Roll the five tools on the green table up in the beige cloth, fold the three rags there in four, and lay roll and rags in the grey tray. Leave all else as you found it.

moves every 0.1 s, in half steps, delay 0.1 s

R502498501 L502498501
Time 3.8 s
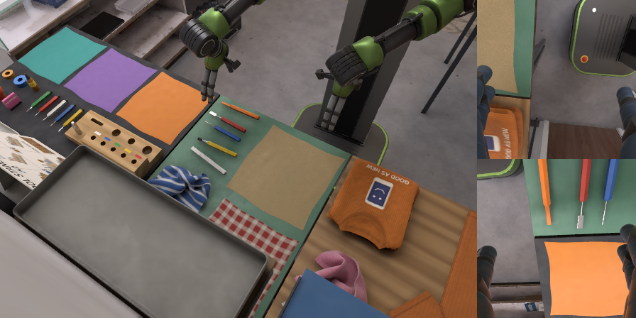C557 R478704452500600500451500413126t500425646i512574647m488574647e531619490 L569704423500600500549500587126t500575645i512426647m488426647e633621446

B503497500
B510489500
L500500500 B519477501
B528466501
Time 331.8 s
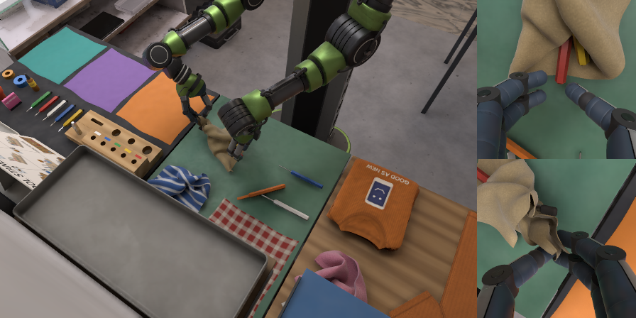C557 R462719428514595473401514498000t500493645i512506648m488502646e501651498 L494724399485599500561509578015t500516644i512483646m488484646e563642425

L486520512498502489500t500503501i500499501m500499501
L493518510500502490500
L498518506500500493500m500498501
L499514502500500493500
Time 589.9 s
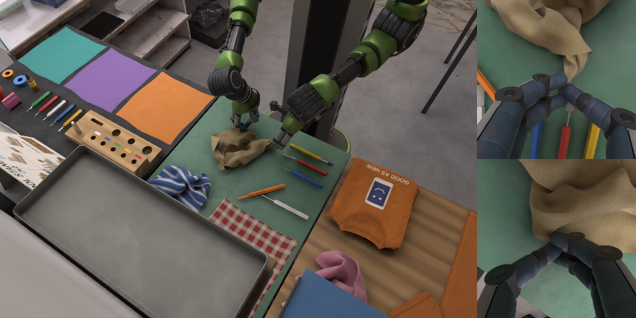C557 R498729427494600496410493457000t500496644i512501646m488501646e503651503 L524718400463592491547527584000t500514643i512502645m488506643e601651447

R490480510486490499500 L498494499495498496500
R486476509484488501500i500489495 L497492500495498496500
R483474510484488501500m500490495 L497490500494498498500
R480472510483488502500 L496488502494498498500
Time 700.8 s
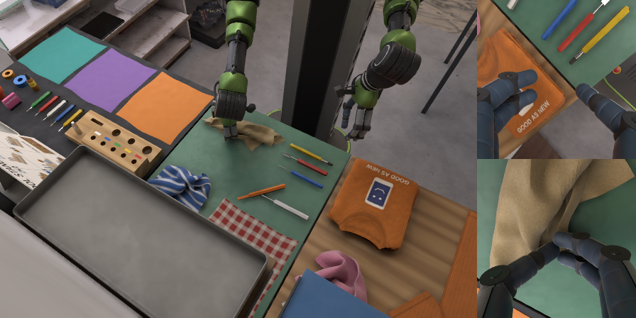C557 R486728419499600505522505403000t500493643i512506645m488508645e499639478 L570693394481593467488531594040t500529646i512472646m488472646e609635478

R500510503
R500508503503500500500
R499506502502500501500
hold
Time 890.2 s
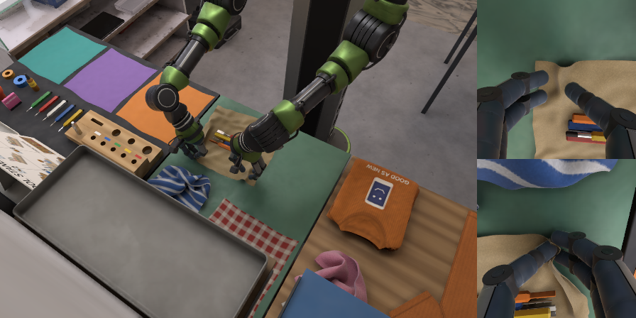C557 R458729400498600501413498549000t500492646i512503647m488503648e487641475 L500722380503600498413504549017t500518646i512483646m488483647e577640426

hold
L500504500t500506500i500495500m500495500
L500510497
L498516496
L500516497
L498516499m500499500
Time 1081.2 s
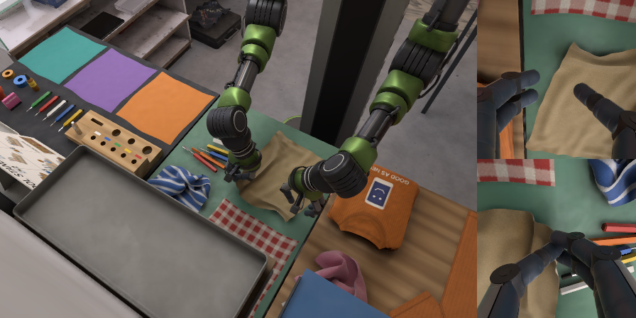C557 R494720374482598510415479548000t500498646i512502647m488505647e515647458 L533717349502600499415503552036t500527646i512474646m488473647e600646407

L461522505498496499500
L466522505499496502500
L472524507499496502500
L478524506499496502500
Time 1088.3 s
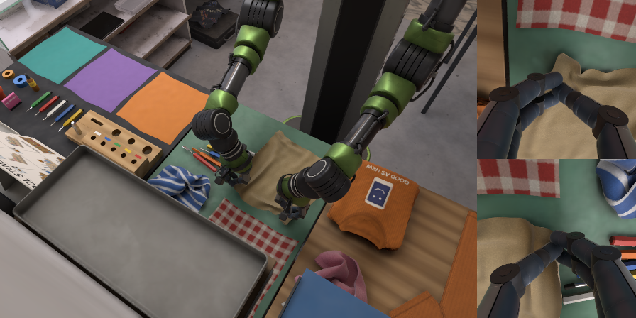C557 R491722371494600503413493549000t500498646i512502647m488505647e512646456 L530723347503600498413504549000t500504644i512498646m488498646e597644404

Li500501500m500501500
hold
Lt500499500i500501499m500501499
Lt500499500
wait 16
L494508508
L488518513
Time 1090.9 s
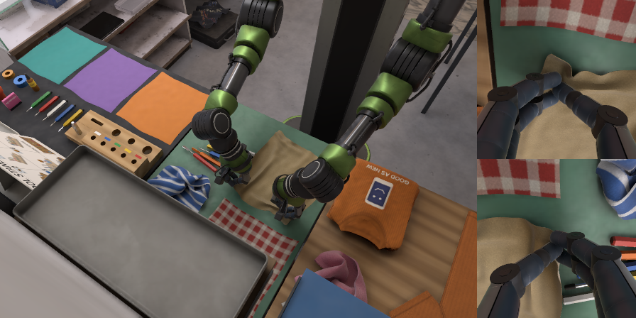C557 R491722371494600503413493549000t500498646i512502647m488505647e512646456 L528727349504600498413504549000t500505645i512496646m488496646e595644404

L499514504t500496498i500505498m500507498
L500512503t500491495i500509496m500511496
L500510503t500487493i500513495m500514494
L500508500
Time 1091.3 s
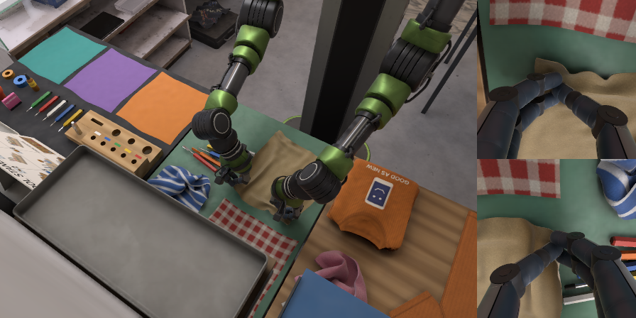C557 R491722371494600503413493549000t500498646i512502647m488505647e512646456 L527729349504600498413504549000t500504644i512498646m488498646e594643403

Li500511495
hold
hold
R500502497 L510504497
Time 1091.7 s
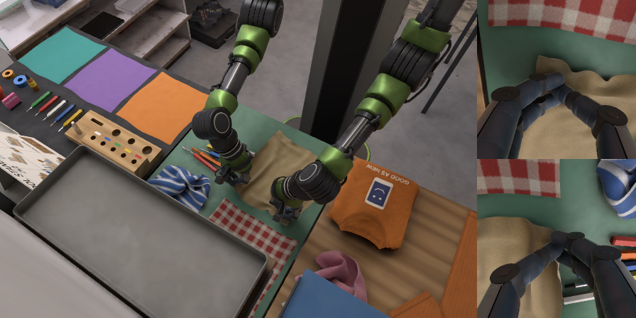C557 R491722371494600503413493549000t500498646i512502647m488505647e512646456 L527730349503600498413504549000t500503644i512499646m488500646e594643403

R498506496500500497500 L516504492
R498508493 L521504489
R498508493498500496500 L522504487
R498506493 L524504485
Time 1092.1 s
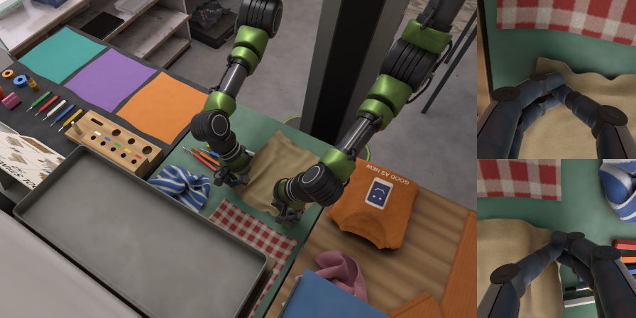C557 R491723370495600503413495549000t500498646i512502647m488505647e511646455 L529730347503600498413504549000t500503644i512499646m488500646e595643402

R498506493497500498500 L525504484
R498508493498500496500 L525504484
R498510493498500496500 L524504485
R495508494498500496500 L524504485
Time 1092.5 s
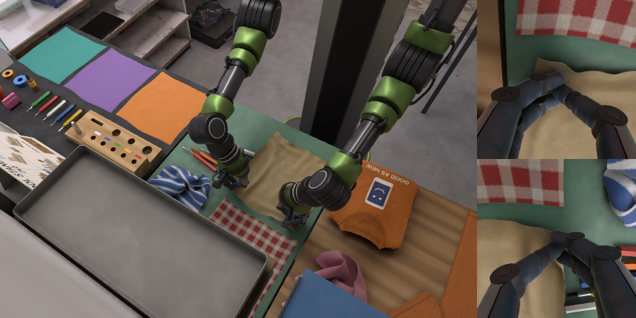C557 R490725369498600502413497549000t500498646i512502647m488505647e509645453 L533730344503600498413504549000t500503644i512499646m488500646e596643401

R498508493497500498500 L524504485
R498506493497500498500 L524504485
R499508494498500496500 L522504487
R498504496 L517504490
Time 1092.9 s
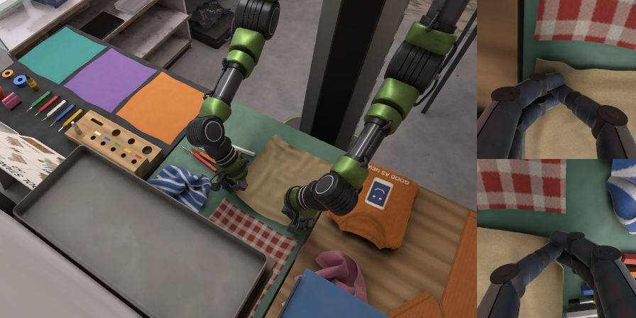C557 R490726368499600500413499549000t500498646i512502647m488505647e509644452 L535730342503600498413504549000t500503644i512499646m488500646e597643400

hold
hold
hold
R499500502t500515491i500488493m500488494 L506498502
R499502502t500507494i500495496m500494496 L506492502
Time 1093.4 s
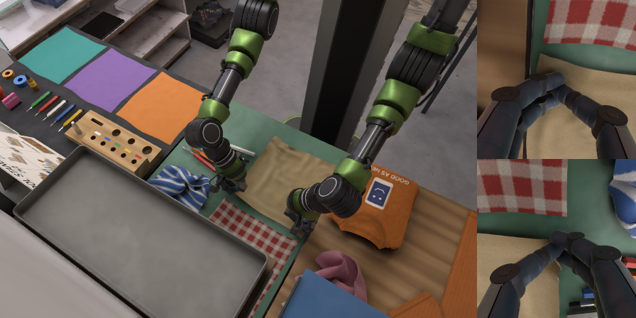C557 R489727367500600500413500549000t500498646i512502647m488505647e508644451 L537730341503600498413504549000t500503644i512499646m488500646e597643400

R497502500t500492499i500509499m500506499 L504486501
R497502500t500481500i500518500m500515500 L502482501
Rt500480501i500517501m500517501 L500480503
R499502502i500513501 L500482503
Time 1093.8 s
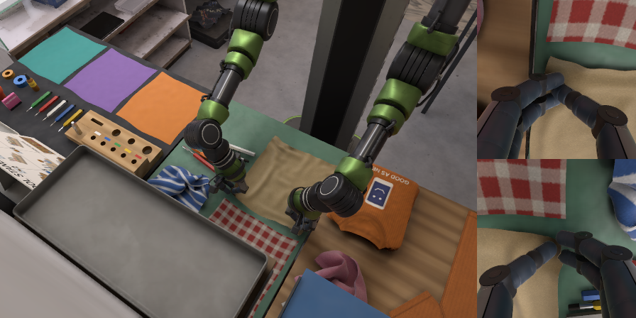C557 R489728367500600500413500549015t500483645i512515646m488516646e507643450 L537727341503600498413504549000t500503644i512499646m488500646e598643401

Rt500494500m500506500 L500486503
R499500502m500501500 Lt500498499i500500499m500500499
L502498501t500499500
Lt500501500i500499500m500498500
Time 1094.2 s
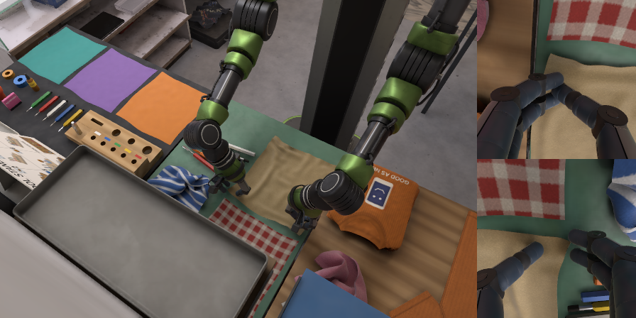C557 R488728367500600500413500549026t500477645i512521647m488521647e507643450 L537726341504600498413504549000t500504644i512497646m488498646e598644401

Lt500501500
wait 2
Lt500499499
R500496503 L503494502t500500499i500500499
R496488505499496502500 L510480507t500507501i500493501m500493501
R494478508498492503500 L516464512t500517502i500483501m500483501
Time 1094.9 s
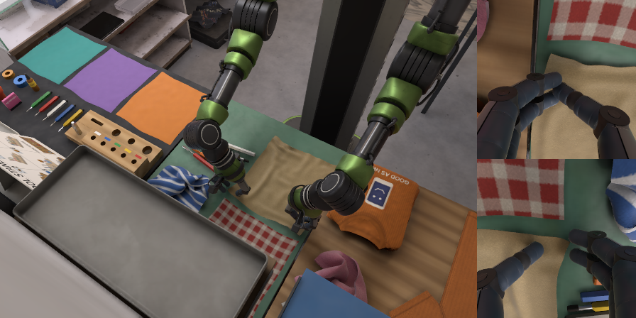C557 R488727367500600500413500549026t500478645i512521647m488521647e507643450 L538725341504600498413504549000t500506644i512496646m488496646e599644402

R490472510496490502500 L520456517t500521501i500479501m500480500
R492472511496490502500 L523456520i500483500m500483499
R489476512496492502500 L526464522m500490500
R490478513498488503500 L529470522t500503500i500496500
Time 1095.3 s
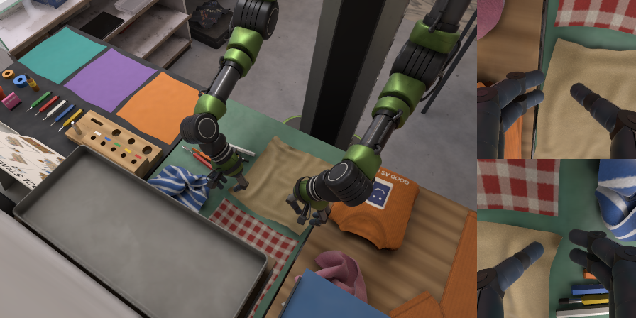C557 R486723369499600497410500543026t500478645i512521647m488521647e508644453 L541718344503600498413504549032t500526645i512476647m488477646e603647407

R489480514498478503500 L530476523
R491480518496468505500 L533482525
R495480526496460505500 L539484527
R497480533498458506500 L543486530
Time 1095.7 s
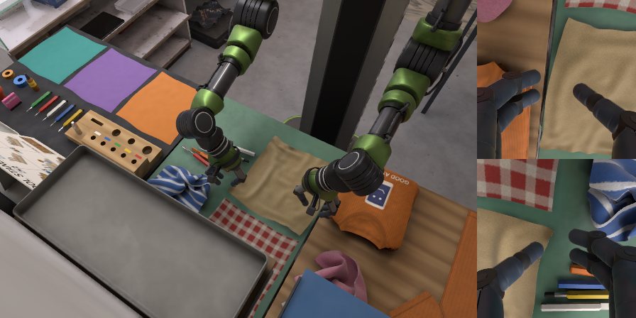C557 R485720371497600495404498528026t500478645i512521647m488521647e508645455 L547714348503600498413504549034t500527645i512475647m488475647e608649413

R500482540498458506500 L546486532
R500482543498460506500 L547486533
R502484547498460506500 L548488536
R504486548498460506500 L548490536
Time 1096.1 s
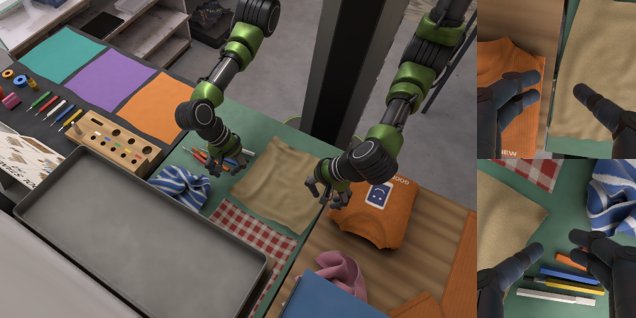C557 R484717378495600492400495504026t500478645i512521647m488521647e510647459 L555712354503600498413504549034t500527645i512475647m488475647e613651420

R507488548495458506500 L545492537
R507490548494458508500 L541494536
R509492544493458510500 L535496537
R509494542492460511500 L531496539
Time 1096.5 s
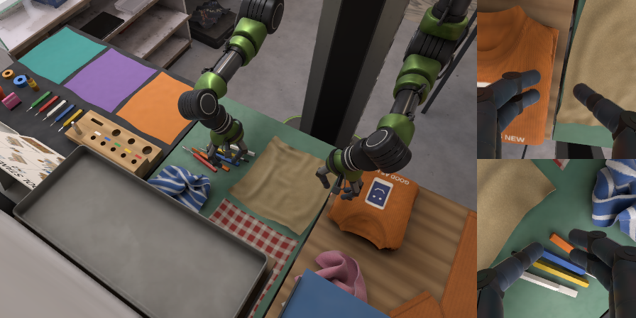C557 R485715386493599487403490479026t500478645i512521647m488521647e513649466 L562711360503600498413504549034t500527645i512475647m488475647e618652428

R511498538494460511500 L525498537
R509500537497460510500 L522498534
R509504534499458512500 L520500533
R511506536499458512500 L520500533
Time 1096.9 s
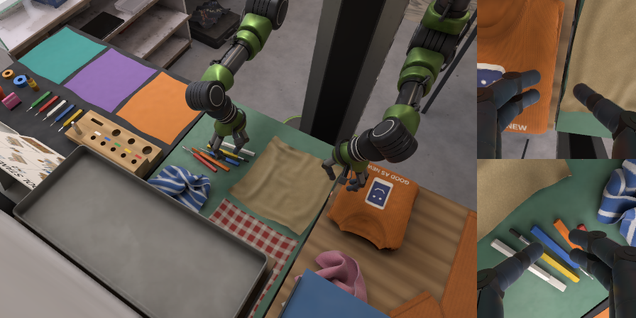C557 R487715393490598482412483456026t500477645i512521647m488521647e516650471 L566711366503600498413504549034t500527645i512475647m488475647e621652434

R512508534499458512500 L517500533
R512510534499460512500 L517500533
R513512532500460513500 L516498532
R513514532502460511500 L517498530
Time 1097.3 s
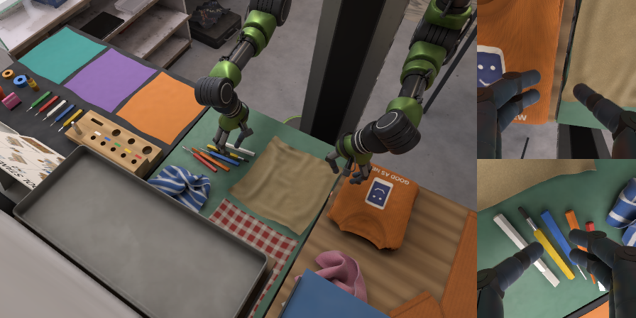C557 R489717398488597478426477436026t500477645i512521647m488521647e519651477 L569711371503600498413504549034t500527645i512475647m488475647e624652439

R514516531503458512500 L517498528
R513520532504458511500 L517500528
R514522531504460511500 L515500526
R514520528504464508500 L513500525
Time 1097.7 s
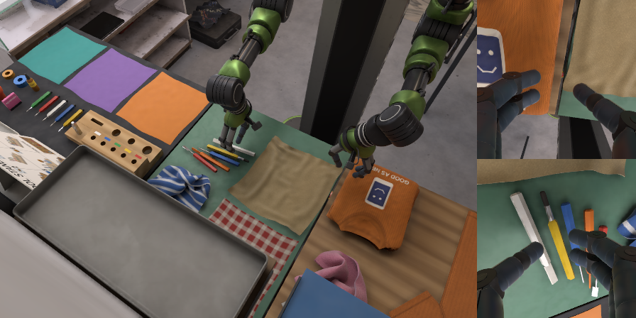C557 R491720403488597477446474420026t500477645i512521647m488521647e522652481 L572711376503600498413504549034t500527645i512475647m488475647e627651444

R508514519504476505500
hold
hold
hold
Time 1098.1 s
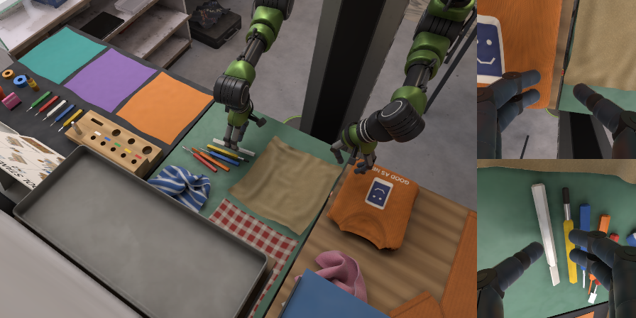C557 R492722406488597477456474414026t500477645i512521647m488521647e522652482 L573711378503600498413504549034t500527645i512475647m488475647e628651446

hold
R502500501
L502500504
Re500488497 Le498488499
Re498474496 Le500474497
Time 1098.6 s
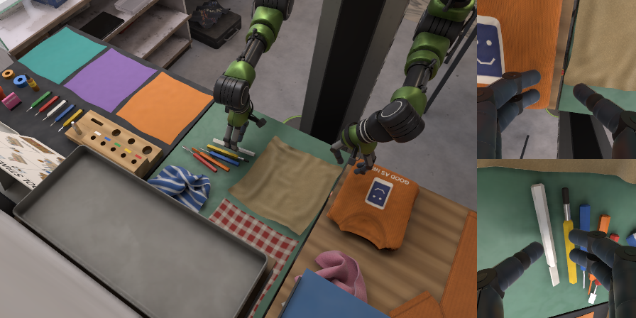C557 R492722405488597477456474414026t500477645i512521647m488521647e522652482 L573711378504600498413504549034t500527645i512475647m488475647e628651446

Re498462493 Le498462496
Re498460493 Le496460495
Re498464493 Le498464496
R502498501e498472496 L502498501e498472496
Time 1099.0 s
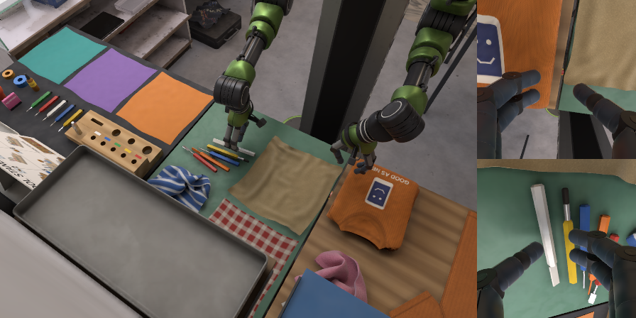C557 R492722405488597478456474414026t500477645i512521647m488521647e522645481 L573711378504600498413504549034t500527645i512475647m488475647e627644445

Re500482497 Le500484497
hold
hold
hold
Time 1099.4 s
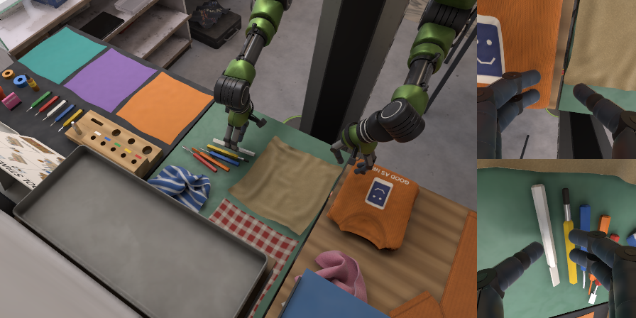C557 R492722405488597477456474414026t500477645i512521647m488521647e522643481 L573711378504600498413504549034t500527645i512475647m488475647e627642445

R502504501508498496500i500499500m500499500
R504512501517496490500t500504499i500496499m500496499
R506518499525492487500t500502500i500498500m500498500
R504520498526492485500t500504499i500496499m500497499
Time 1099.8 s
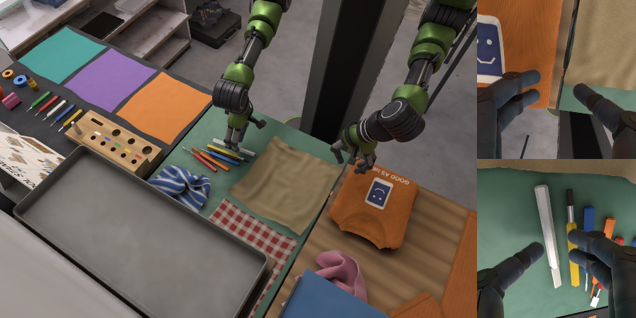C557 R493724406492599485457483411022t500480645i512519646m488519646e520642475 L573711378504600498413504549034t500527645i512475647m488475647e627642445

R503518500520494490500t500500501i500500501m500500501
R502516501513498492500i500501500m500501500
R502514504508500496500
R502512501507500498500
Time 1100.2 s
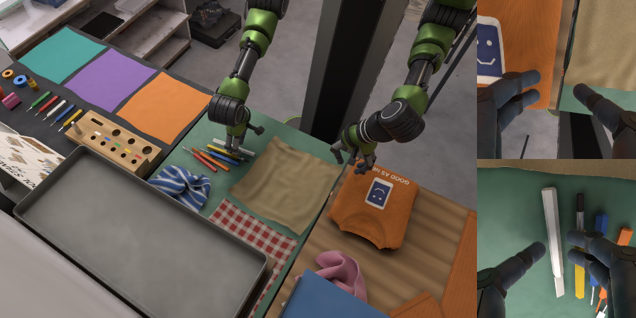C557 R493727406498600495458495409022t500480646i512519647m488519646e517641468 L573711378504600498413504549034t500527645i512475647m488475647e627642445

R500512500
R500510500504500498500
hold
hold
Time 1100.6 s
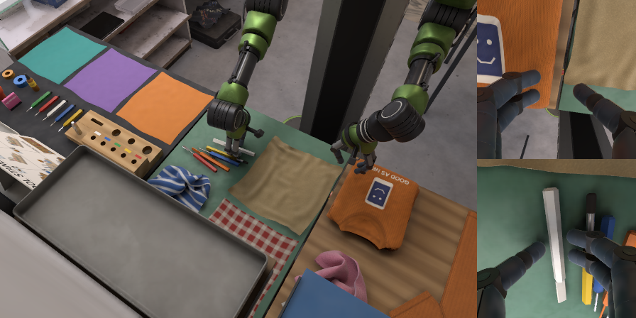C557 R493729405499600498458497409023t500480646i512519646m488519646e516640465 L573711378504600498413504549034t500527645i512475647m488475647e627642445

R502500501
hold
hold
hold
